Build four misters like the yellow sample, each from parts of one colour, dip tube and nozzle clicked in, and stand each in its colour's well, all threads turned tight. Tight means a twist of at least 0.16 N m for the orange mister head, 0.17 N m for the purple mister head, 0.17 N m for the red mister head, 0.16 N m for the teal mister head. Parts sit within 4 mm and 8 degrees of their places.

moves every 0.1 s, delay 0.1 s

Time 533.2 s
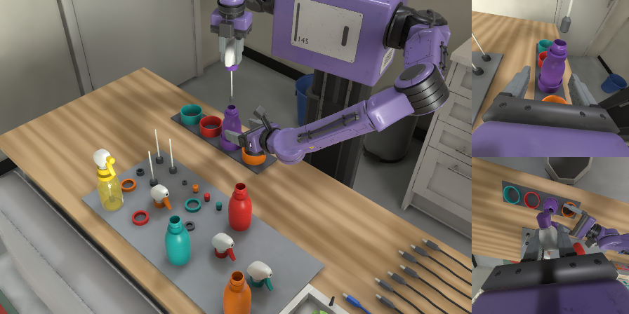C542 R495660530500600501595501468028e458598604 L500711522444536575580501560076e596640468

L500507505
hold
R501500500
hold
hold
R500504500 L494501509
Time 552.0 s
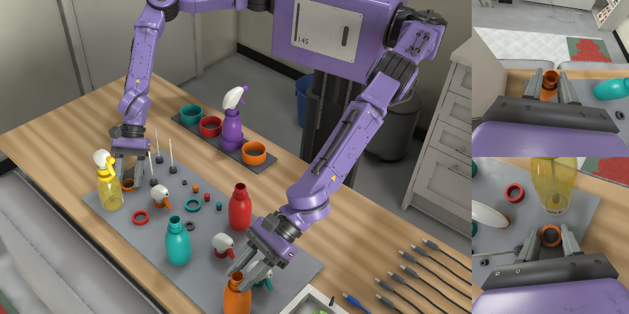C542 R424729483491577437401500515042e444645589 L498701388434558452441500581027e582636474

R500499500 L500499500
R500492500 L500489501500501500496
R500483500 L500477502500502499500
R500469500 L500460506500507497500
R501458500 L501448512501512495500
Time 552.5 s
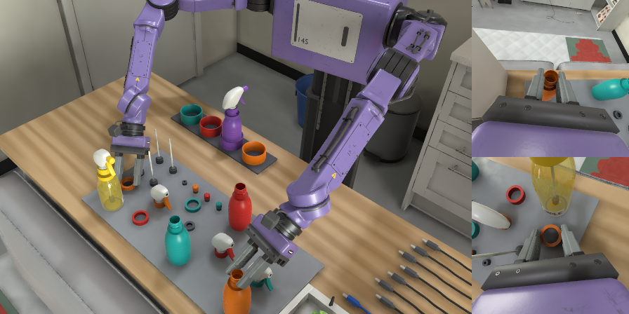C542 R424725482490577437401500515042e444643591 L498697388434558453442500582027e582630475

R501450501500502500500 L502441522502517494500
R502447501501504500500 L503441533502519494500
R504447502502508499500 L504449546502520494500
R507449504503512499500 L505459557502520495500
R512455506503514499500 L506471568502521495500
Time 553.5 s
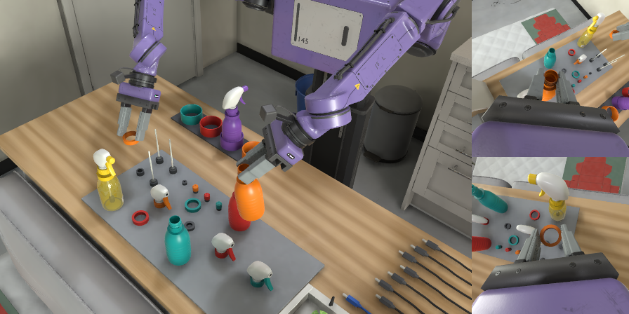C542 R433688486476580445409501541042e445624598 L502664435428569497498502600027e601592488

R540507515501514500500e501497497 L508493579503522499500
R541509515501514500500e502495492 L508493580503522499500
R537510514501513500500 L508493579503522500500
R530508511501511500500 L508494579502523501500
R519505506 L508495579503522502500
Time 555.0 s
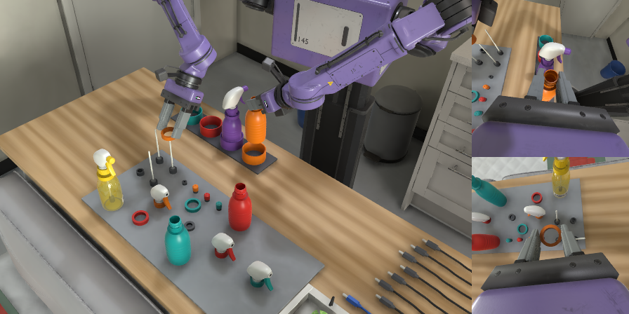C542 R454692494463581454422500562042e446621594 L510686516450559564578499562027e604603477

L501511502500503501500
hold
L500502500
hold
hold
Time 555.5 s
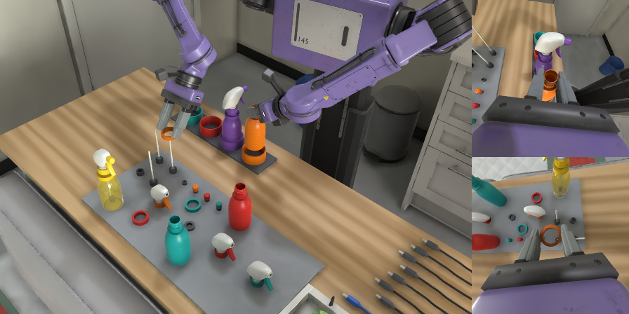C542 R454692494463581454422500562042e446621594 L511690516452558566581500559027e602605476

hold
L500504500501500500500
L500510499502500501500
L500518499
L500522498
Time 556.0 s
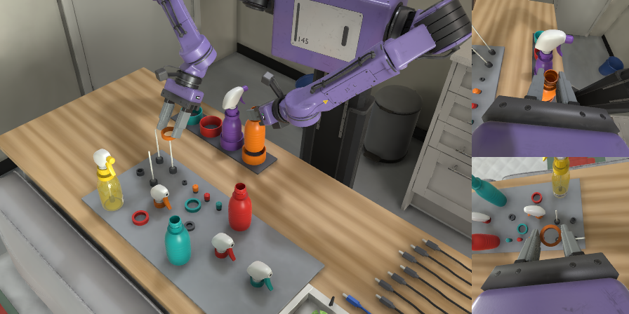C542 R454692494463581454422500562042e446621594 L510692516451556567581500559027e602607475

L501523499
L501520500
L500514500
L500507500500500500525
L500503500
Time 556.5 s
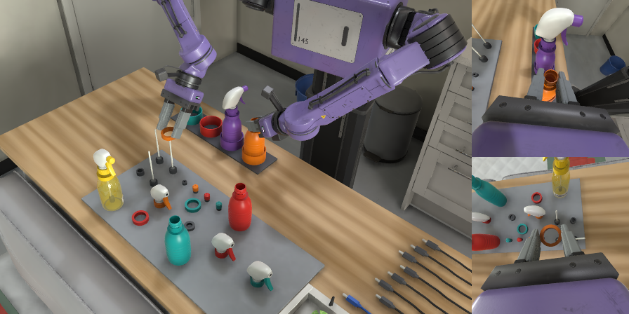C542 R454692494463581454422500562042e446621594 L510701516451556567581500559041e599614472

hold
hold
L500498500
L500490500
R501500500500501500500 L500480500
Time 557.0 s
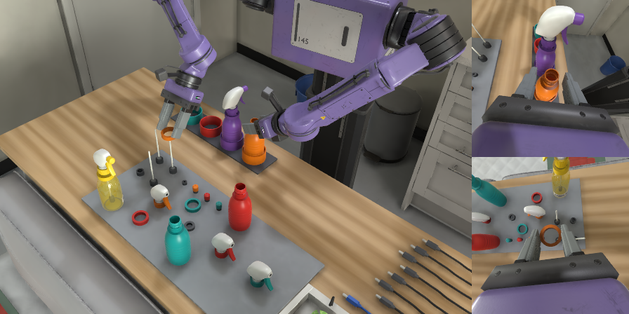C542 R454692494463581454422500562042e446621594 L510701515451556567581500559052e600614473

R508499503500504500500 L500472498498499498500
R517498506500507500500 L499469496497498496500
R530496511501511500500 L498475492496497495500
R540496514501515499500 L497484489496497496482
R548496517501519500500 L494495480495497495500
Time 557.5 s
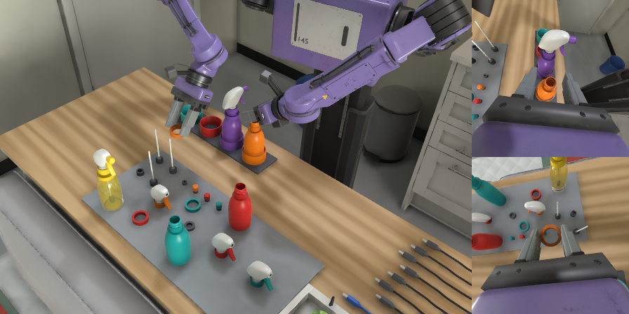C542 R463691497458581459430500572042e448618589 L510689513452561563579498562047e601603478

R552496518501521500500 L490503471493496493500
R555495518501522501500 L486514461491495491500
R555495519500522501500 L484523454489493489500
R556496520500522502500 L483528452488492488500
R556497520499522503500 L484528452487492489500
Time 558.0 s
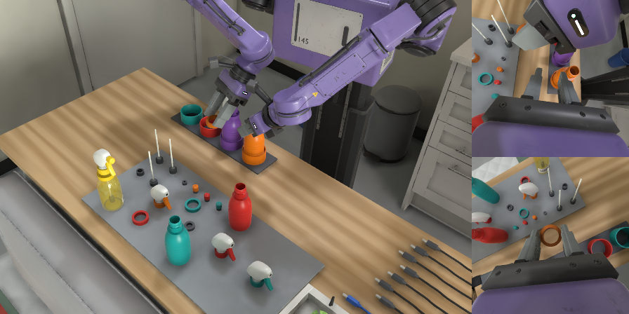C542 R487689506446580476458499591042e460610569 L504696496457576549573496568034e590601484

R556499520499522503500 L486525459488493490500
R554502519499520503500 L489521466490494492500
R543505515499516503500 L493513480
R530507511499512502500
R515507506499507501500 L499501498499499500500
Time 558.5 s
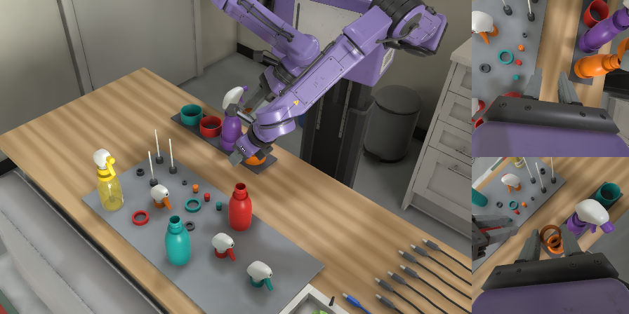C542 R509690513437577491485500599042e476610551 L499704482463585537567498574034e580605488

R507506503500504500500
R502504502500502500500
hold
hold
hold
hold
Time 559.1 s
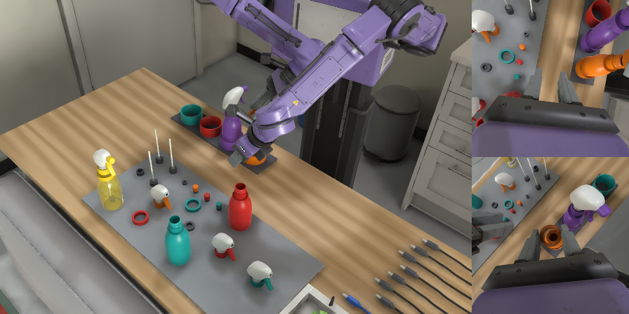C542 R511692514436577493489500599042e478611549 L499704482463586536567498574034e580604488

R499503501500500498500
R499507501499500497500
R499511501
R499514501
R500517500
R500520500
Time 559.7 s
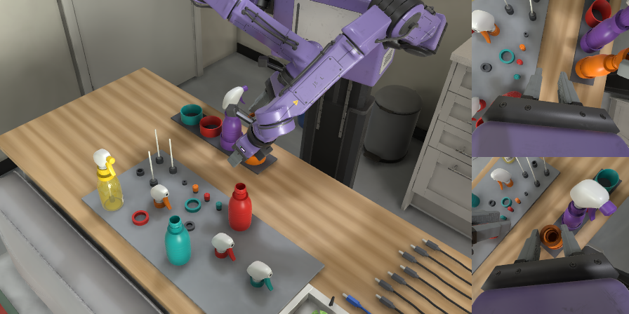C542 R510696514438578493489501599042e476615548 L499704482463586536567498574034e580604488

R500517500
R500512500500500499516
R500506500
hold
hold
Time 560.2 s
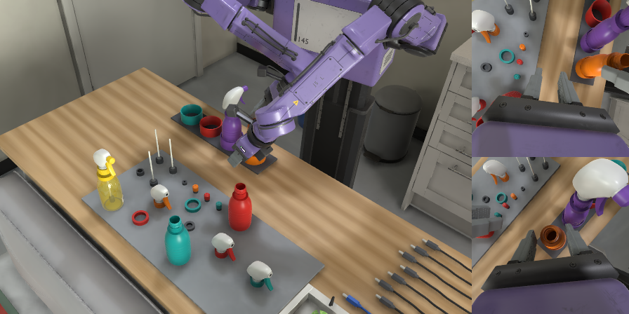C542 R510702514439579493489501599058e476618547 L499704482463586536567498574034e580604488

R500498501 L500500500500499500500
R500489501 L495502499500497500500
R500479500 L489504499500494501500
R498474499501498500500 L480507498500490502500
R495476499502497500500 L474510498500486503500
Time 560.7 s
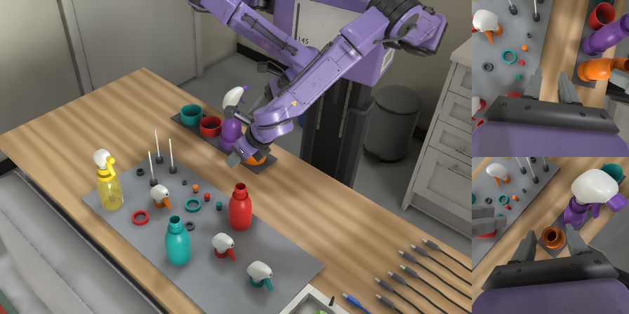C542 R510696514439579492489501599058e475615549 L496705482460585533562498579034e578606489

R484482496506493498500 L468511497500483504500
R471487491510488497489 L465512497500482504500
R453492486515481495500 L464513496501481505500
R440494483518475494500 L464514496501481505500
R433496481519472492500 L466516496502481506500
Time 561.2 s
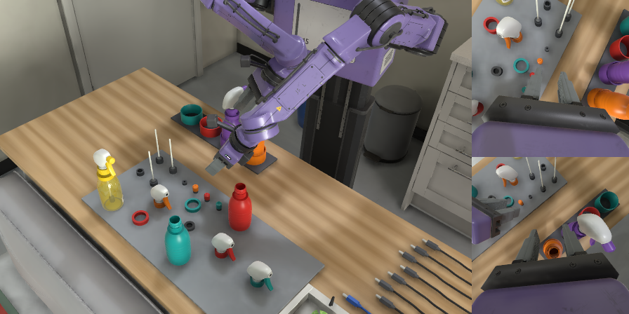C542 R495690510445583494467485593047e465610561 L480711480447582521538500593034e571613491

R431497481518470492500 L469517497501483506500
R431499480517469492500 L477516497502485505500
R432499480517469492500 L485514498501489504500
R433499480515469493500 L492510498501492503500
R437499482513470493500 L496508499500495503500
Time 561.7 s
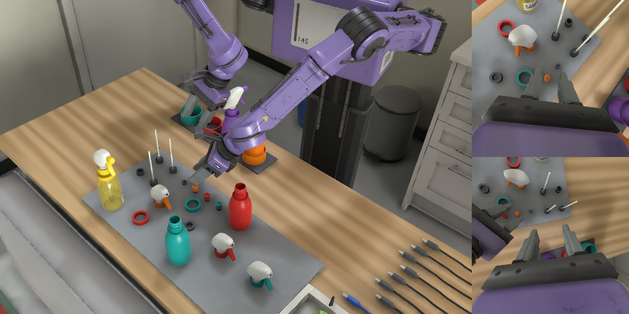C542 R463690501460591495426470560047e454613577 L470718479438578511517500598034e566621492

R446499484511474494500 L498505499
R457499488508479495500 L500503500500499501500
R474499492505487497500 L500500500
hold
hold
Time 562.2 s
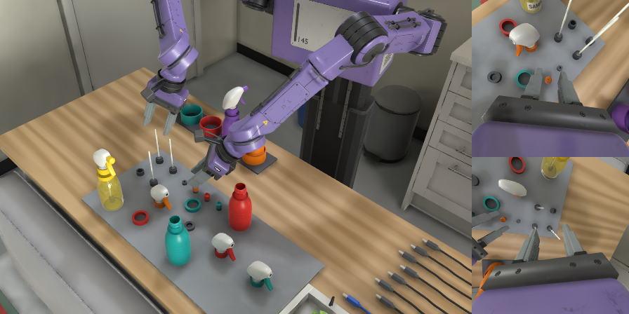C542 R446690496468595496410471533047e452616578 L470719479436577510515500599034e566622491

hold
hold
hold
L500510500
L500519499
L501524500
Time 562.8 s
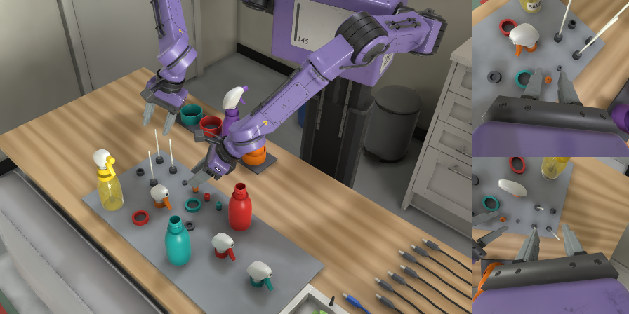C542 R446689496468595496410471533047e453616578 L470720479436576510515500599034e566623491

L500521499
L500514500
L500507500500499500466
hold
L501500500500500500500
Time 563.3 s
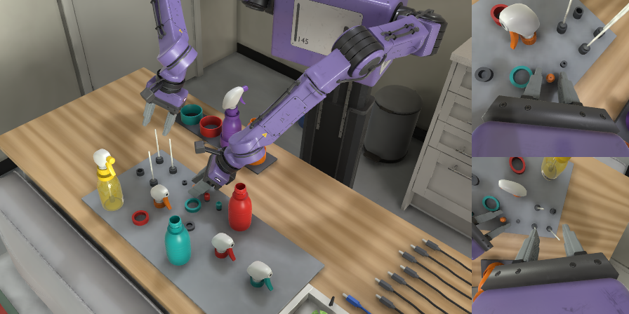C542 R446689496468595496410471533047e453616578 L470728479436577509515500599017e565629489

hold
R500500499500499500500 L501498500
R501503495502495499500 L501490500
R501506490504490498500 L502480501501501501500
R502510482506482496500 L507466501502503504500
